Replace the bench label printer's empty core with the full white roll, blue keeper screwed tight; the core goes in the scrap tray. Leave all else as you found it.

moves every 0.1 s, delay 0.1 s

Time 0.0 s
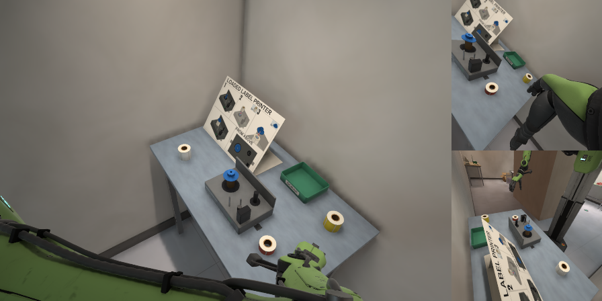C543 R542659312500600500561500579096t515488623i521606624m504606625r487607622e515552252

hold
Rm500498500
Ri498500500m500481499r500489501
Ri496500500m500456485r500458494
Ri495500500m502445462r502437467
Rm502459456r503449447
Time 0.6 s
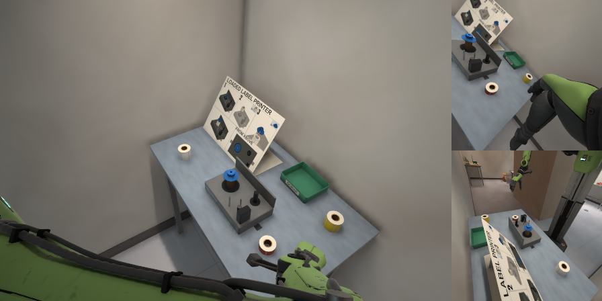C543 R542659312500600500561500579085t515488623i518605624m504572617r487577620e515552252

Ri498500500m502482469r502478457
Rr501496479
Rm500499494r500499493
Rt500501500i500499500m500500495r500500495
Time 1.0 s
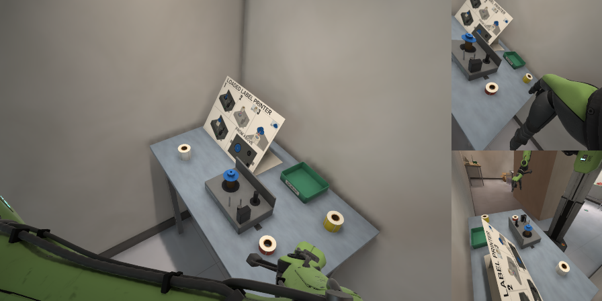C543 R542659312500600500561500579071t515488623i516605624m506543579r490540570e515552252

R501500497501501498500t500509501i500491501
R503500492502503496500t500513501i500489501
R504501486504505493500t500508501
R505502481504506491500t500506500i500494500
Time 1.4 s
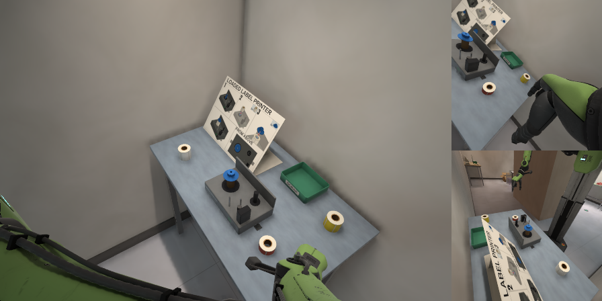C543 R543659310504600502563496577056t515498624i516595625m506544574r490540566e514553248

R502503480504508490500t500505501i500494501
R499505481503509490500t500514501i500486501m500500498r500500498
R494509483502510491500t500501500i499500500m501500500r501500500
R490511487501510493500m500500501r500500501
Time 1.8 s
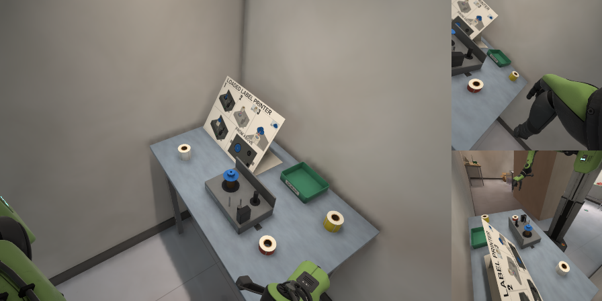C543 R545661302518598506571483569041t515508625i516584626m506544573r490540565e507567230

R485512491501510495500r500500501
R482513496500510496500i500502500
R478514501499509498500
R474514507499508500500
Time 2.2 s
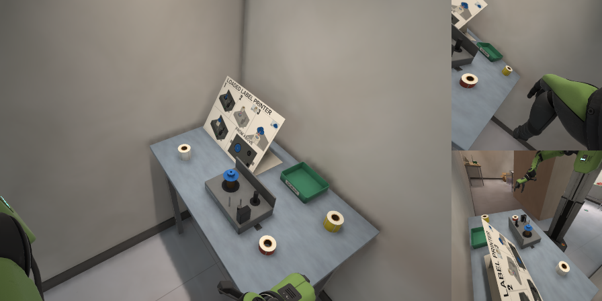C543 R538666299526597503578477558049t515503625i515591625m506544575r490540566e493590218

R470513513499507502500
R467512518499506504500
R464510522499504506500
R462508527499502507500
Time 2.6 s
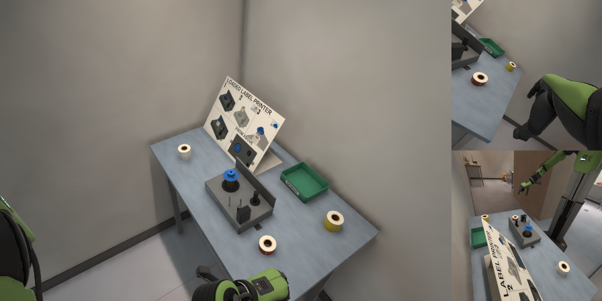C543 R526672304522598499584482550049t515502624i515591626m506544575r490540566e476616220

R460504531499501508500
R459500534500499509500
R462497533500497509500
R466496530501497508500
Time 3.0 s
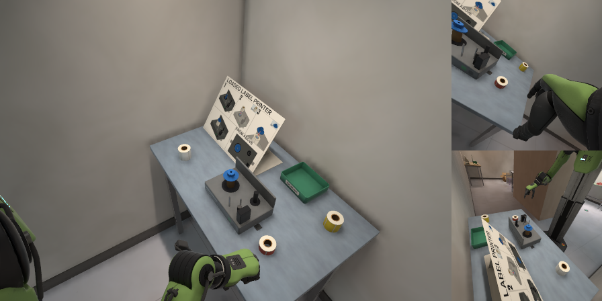C543 R509673317510600499586492550049t515502624i515591626m506544575r490540566e459637234

R472495525501497507500
R478495520501497506500
R485496514501497504500
hold
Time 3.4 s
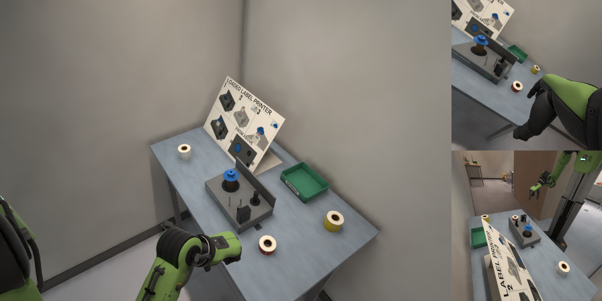C543 R498670326501600500584500554049t515502624i515591626m506544575r490540566e448646248

hold
hold
B501500501
B508500507
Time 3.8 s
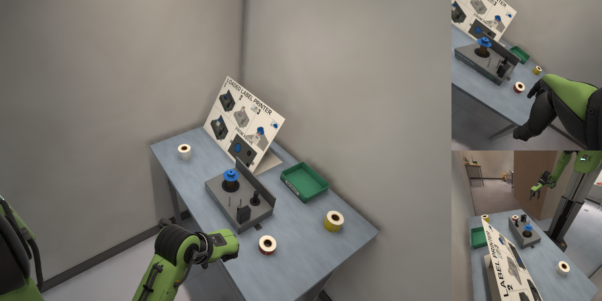C543 R497670327500600500584500555049t515502624i515591626m506544575r490540566e446647250

B520500517
B534501529
R503502505 B546502540
B556502548
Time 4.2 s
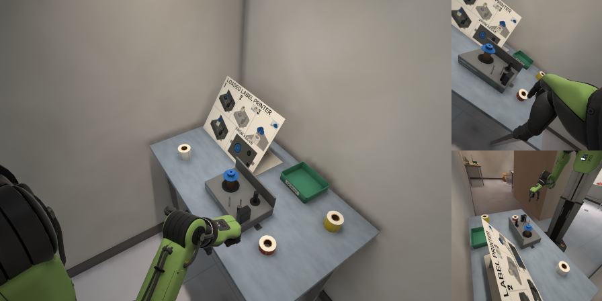C543 R500670340500600501580499560049t515502624i515591626m506544575r490540566e452647259

B562503551
R499500501 B565503554
B564503555
B560503551
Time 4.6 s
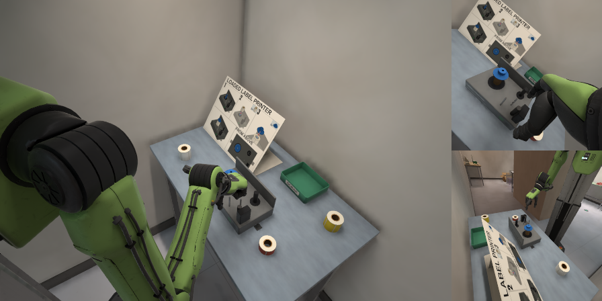C543 R505670379500600500570500571049t515502624i515591626m506544575r490540566e469647289

B553502545
B543502535
B531501525
B517501514
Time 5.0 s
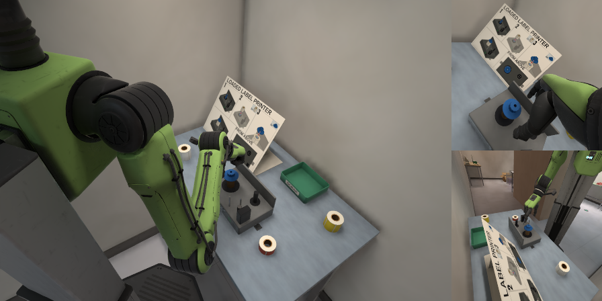C543 R505671410500600500561500579049t515502624i515591626m506544575r490540566e481647318

R499498496
hold
R500499497
hold
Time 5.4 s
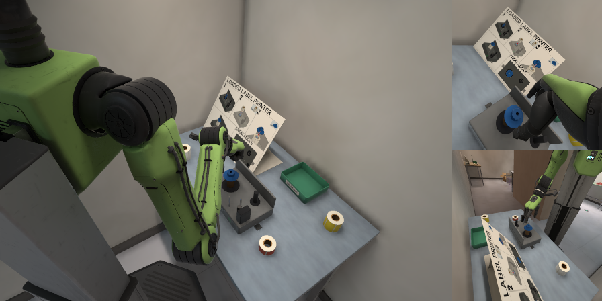C543 R504670413500600500560500580049t515502624i515591626m506544575r490540566e483647324

hold
hold
hold
hold
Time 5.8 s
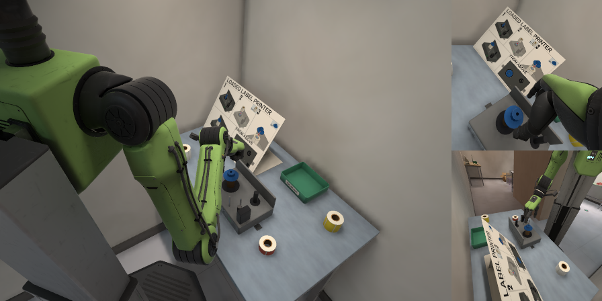C543 R504671413500600500560500580049t515502624i515591626m506544575r490540566e483647324

R501505500501503502500
R503512501503506504500
R504520502505509505500
R504525501506510506500
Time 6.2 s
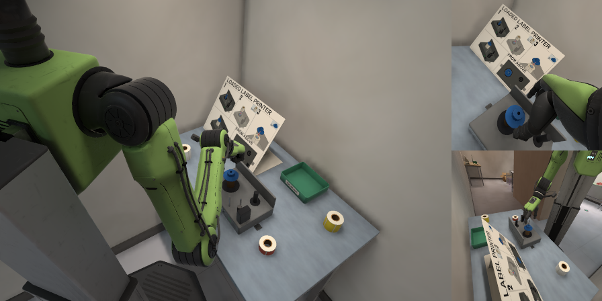C543 R505674413497600503564500577049t515502624i515591626m506544575r490540566e483647323

R504526500507510507500
R504524500507510507500
R503520500507509506500
R502516500507508506500
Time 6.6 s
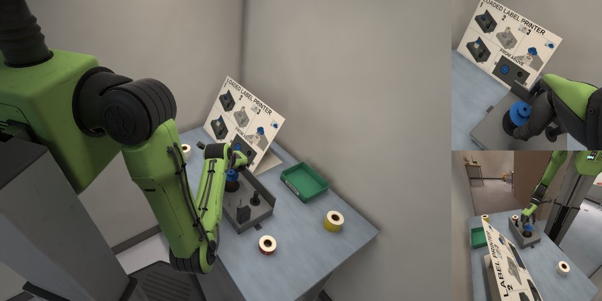C543 R506684414488598513575500566049t515502624i515591626m506544575r490540566e482646318

R502512499507507505500
R501508498506506504500
hold
R500501499501501501500
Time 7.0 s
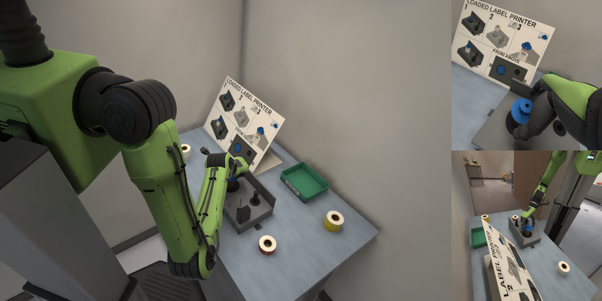C543 R506688414483596523581500559049t515502624i515591626m506544575r490540566e482645315

hold
Rt500508500i500492500
Rt500512500i500489500
Rt500511500i500489500
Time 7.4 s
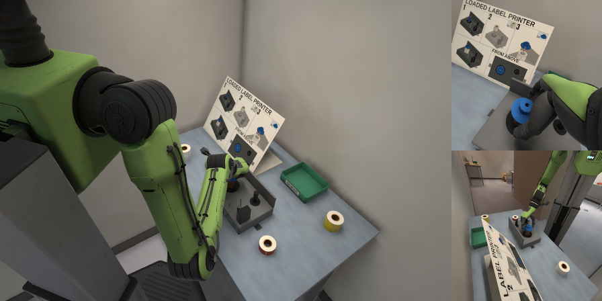C543 R506689414483596524581500559043t515506625i515586626m506544575r490540566e482644314

Rt499501500i500499500
Rt500506500i501492500m500500498r500500498
Rt501515498i502484498m500500497r500500497
Rt502521497i502479497m500500497r500500497
Rm500500497r500500497
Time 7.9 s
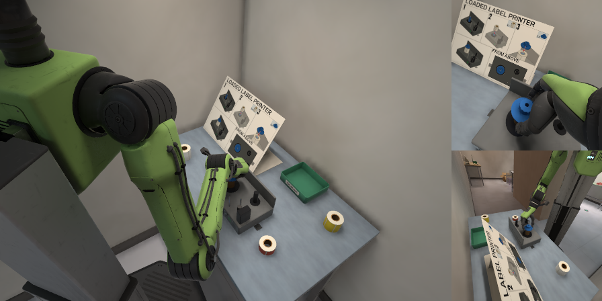C543 R506689414483596524581500559034t515513624i516581626m506544572r490540564e482644314

R500498501498498498500t502523496i501477496m500500497r500500497
R499498502494493495500m500500497r500500497
R499498503491489493500m500500497r500500497
R499498503491487492500m500500497r500501497
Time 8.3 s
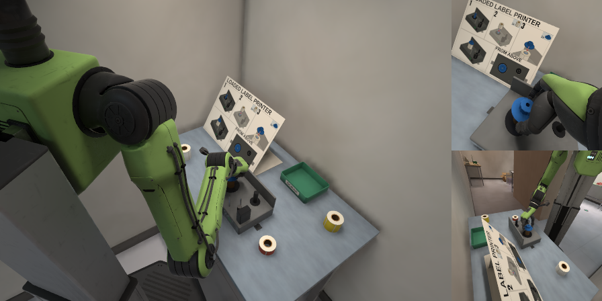C543 R506689414486597517577500564033t515514624i514579625m506544569r490540560e481645316

R499497502492486491500
R498497502493485491500i504480496m500500497r500501498
R497497502493485491500t498521497r500501498
R497497502494485491500t496520497i503482497m500501497
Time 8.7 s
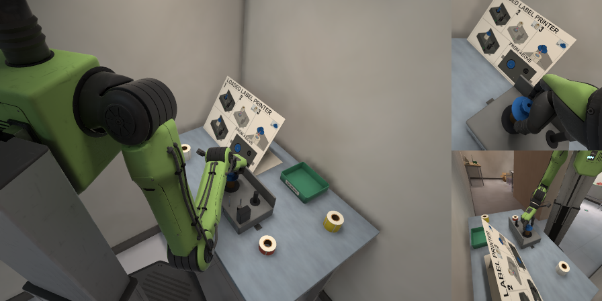C543 R507689414496600503563500578032t519513624i514578625m506544565r490541557e480646320

R496497502495484491500t495520497r500501499
R496497502495484491500t494519497i503483497r500501499
R496497502496484491500i503484497
R495497501496484491500t493518497
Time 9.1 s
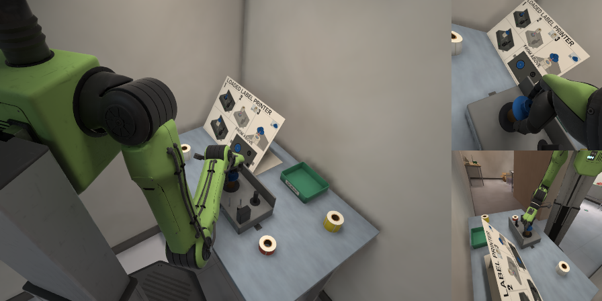C543 R507689414508600496544500590033t520513625i514578625m506545563r490543556e479647322

R495498501497484491500
R495498501497484491500t493519497i502482497
R495498500498484490500t495521496i502481497
R495498500498484490500
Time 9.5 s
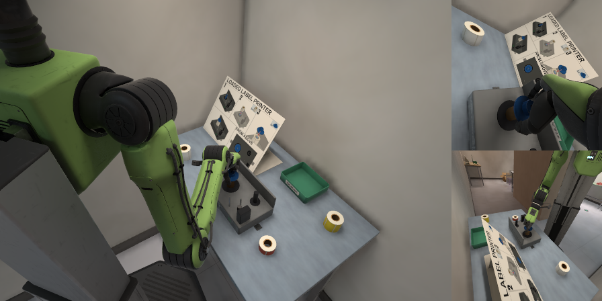C543 R506689414522597494523500597032t515514624i515578625m506545563r490543555e477648322

R496497499499488492500t499519497i502482497
R497497500500494496500
R498497500
hold
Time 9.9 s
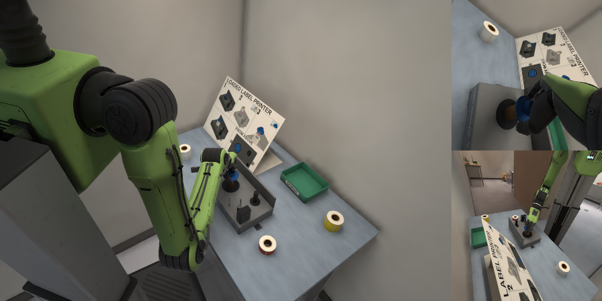C543 R506689415532595497509500600032t514514624i516578625m506545563r490543555e475648320

hold
R489496493500502503500t500510499i500491499
R481495486500504506500t501500500i500500501
R476496477500505507500t501497500i500499500
R477498470501507508500t501493500i500496499
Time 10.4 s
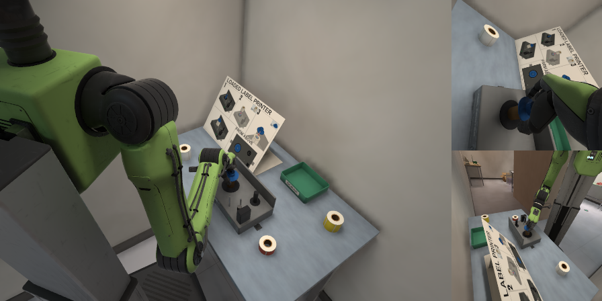C543 R503688413528596497512499599032t513517624i516585626m506545563r490543555e473647319

R488499465501510508500t500493500i499494499
R504499465502514508500t500492500i498498500m500499503r500499503
R521501475502518508500t501494500i496501500m500500506r500498506
R530502491502521508500t501497500i496505500m500500506r500497507
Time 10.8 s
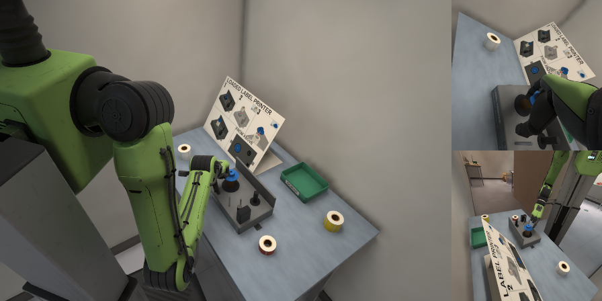C543 R496687401517598496524499597040t514509624i519583625m506544563r490543556e472643307

R530502510502521508500i496508500m500500506r500498506
R522501526503519507500i496512499m500499505r500500504
R508501535503513507500i498518499m500499504r500500503
R493501537503506506500i499521499m500500502
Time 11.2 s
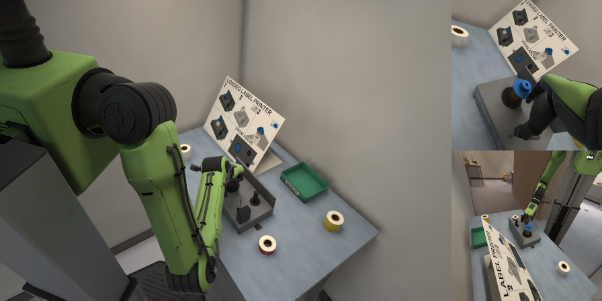C543 R507688401506600497550500586038t515506624i514575625m506544571r490540564e483642309

R475500529502497504500i501513499m500500502
R466501510500491501500i502503500m500500501
R470500488500491500500i502496501
R479500473500494500500i502492501
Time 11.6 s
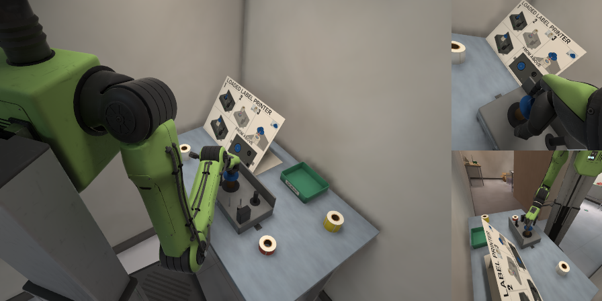C543 R500688413500600500550500587049t515506624i513598624m506543574r490540566e475647318

R494501466500499500500i501488501
R508503466499505501500i498484502
R523504475498510501500i494482501
R536504488498512501500i491487500
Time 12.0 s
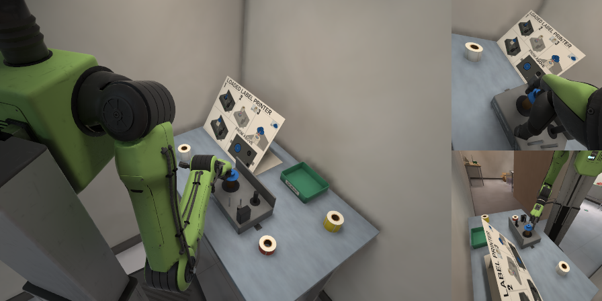C543 R494687403501600502546498589047t515506624i525593625m506543574r490540566e472643307

R537503509499511501500i496500500
R526501527499508500500i495505500
R506500535499502500500i497511500
R490500536500495500500i498516500
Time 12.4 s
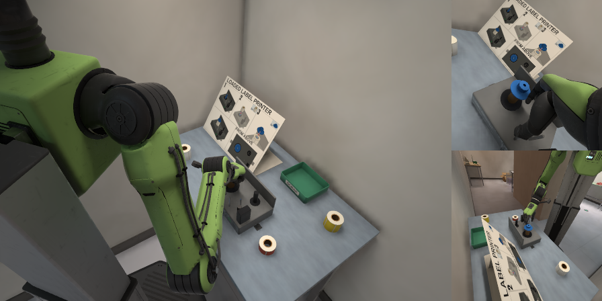C543 R507688402500600500558500581037t515506624i514572625m506543574r490540566e483642309

R473498529501490500500i500510500
R464500510499488500500
R468500486500491500500i502494501
R480500469500495500500i503492501
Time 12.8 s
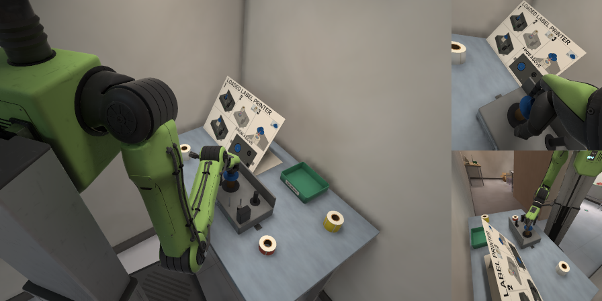C543 R499687413500600500550500587048t515506624i512595624m506543574r490540566e474647318

R496501464500500500500i501489501
R512503466499506501500i498486501
R527504478498510501500i494488501
R536503495499512501500i496498500
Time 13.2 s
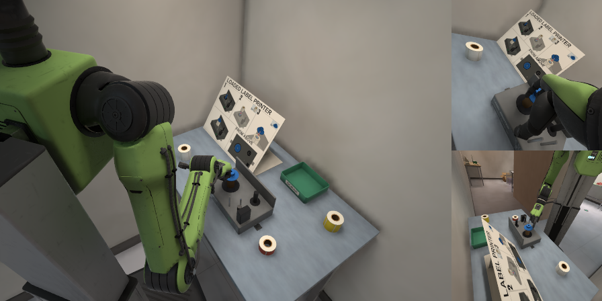C543 R495686401501600501547499588043t515506624i520584626m506543574r490540566e473642306

R532501515499510500500i496503500
R521501529499507500500i496509500
R503500536500500500500i498514500
R487499536501494500500i499517500
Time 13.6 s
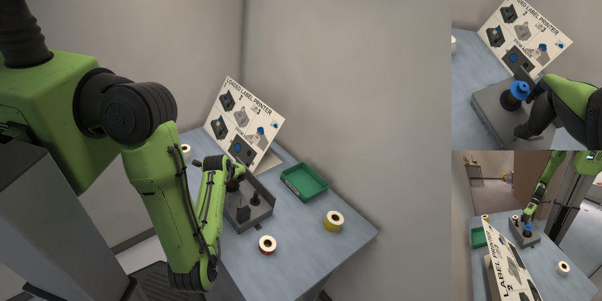C543 R507687403500600499559500581037t515506624i514574625m506543574r490540566e483642310

R471499524500489500500i501505499
R465500504499489500500i502498500
R471500481500492500500i503495501
R483500468i503492501
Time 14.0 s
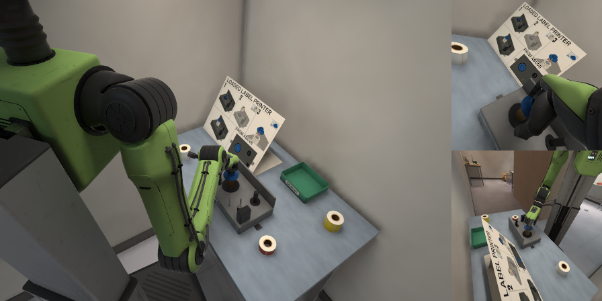C543 R499687413500600500549500587049t515506624i513596624m506543574r490540566e474647318

R499502465499501501500i500489501
R514503469498506501500i496485501
R529504480498511501500i491486501
R538503497499513501500
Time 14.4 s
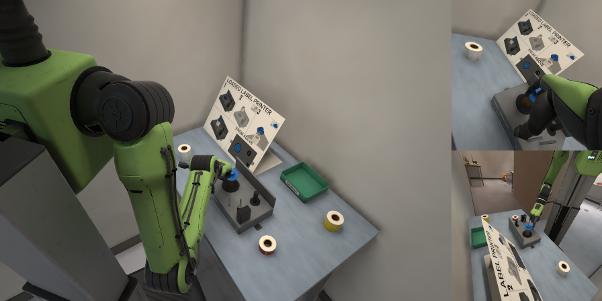C543 R495686401501600501548499588043t515506624i521585625m506543574r490540566e474642306

R531503517499510500500i496503500
R518500531i497509500
R500500536500499500500i499513500
R484499535500493500500i499516500
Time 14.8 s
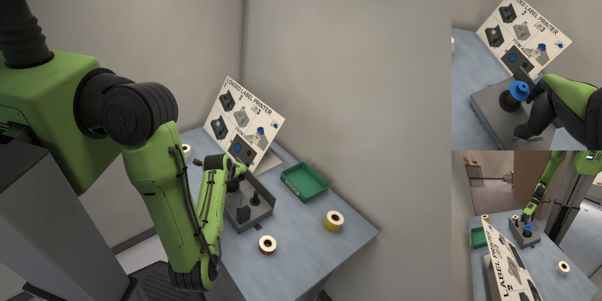C543 R507687403500600500559500581038t515506624i514574625m506543574r490540566e483643310

R469500521500489500500i502503500
R465500499500489500500i503497501
R473500478500493500500i503494501
R484500467500496500500i502491501
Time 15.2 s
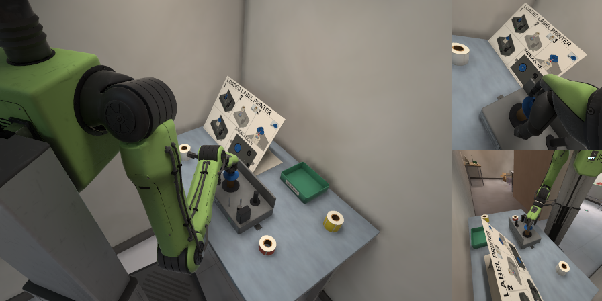C543 R498687412500600500549500587049t515506624i514596624m506543574r490540566e473647318

R493502466499499500500i499488501
R501503468498502501500i497487501
R515499477499506501500i498494501
R525495486500510501500t500504500i499494500
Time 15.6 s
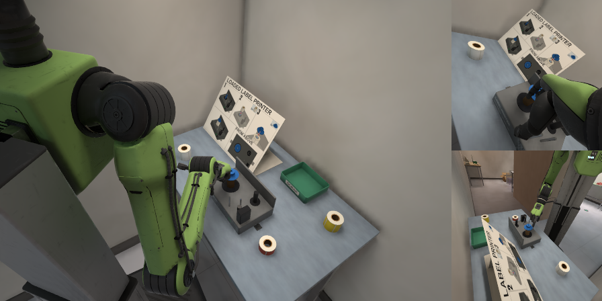C543 R494686400500600500546500589044t515506624i516586625m506543574r490540566e472642305

R534493506500513500500t500512500i499489500
R537494527500514500500i499491499
R521497544499506500500t500510500
R502499549499497500500t500501500i500496500
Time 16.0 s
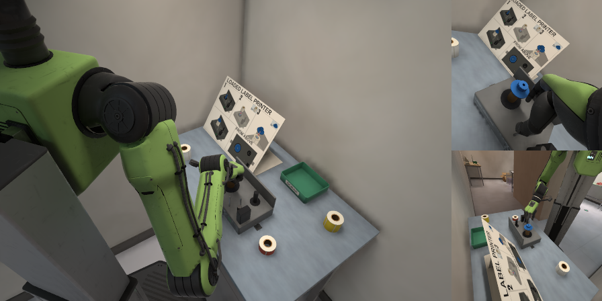C543 R506684401500600501560500580029t515515624i515576626m506543574r490540566e485641307

R494499533t501504499i501492499m500500497r500501498
R496499512500497500500t501506499i501491499r500500497
Rt500508499i500491499m500500497r500500497
Rt500506499i500494499m500500497r500500497
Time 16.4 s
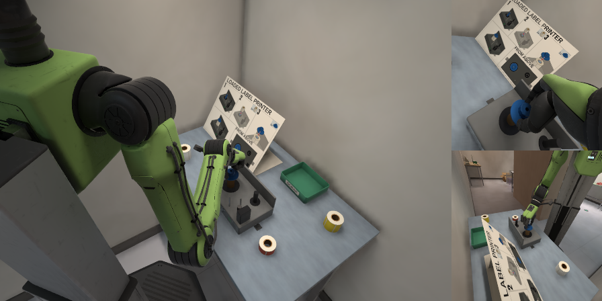C543 R506684415500600499558501582020t516520624i516568624m506543572r490540564e480647322

Rt500505500i500494499m500500497r500500497
Rt500505500i501493499m500500497
Ri501493499m500500497r500501497
Rt500506499i501492498m500500497
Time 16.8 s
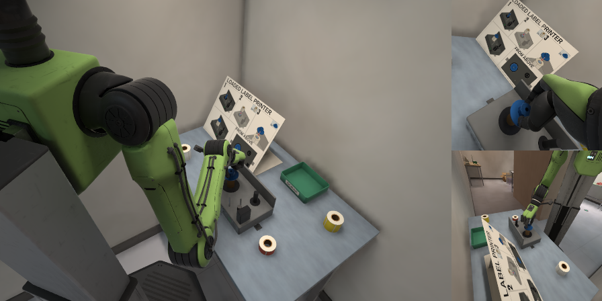C543 R506684415500600500557500582015t516525624i516566625m506543568r490540560e480647322

R500499499500500500500t500504499i500492498m500500497r500501497
R500497500t500505499m500501498r500501498
R500496500i501491498m500501498
R500495500t500506499r500501499
